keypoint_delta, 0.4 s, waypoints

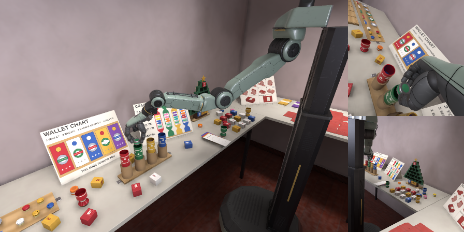R -209 521 834, 1 100 0, -98 1 20, 31, tips 19 32 148, 31 82 150, 8 82 150, -13 52 68. Base. Camera 727, -1 42 91, 100 2 0

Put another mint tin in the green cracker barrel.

R501508501483500501510499496t501508498i500495499m500497499r500499500 B500500500
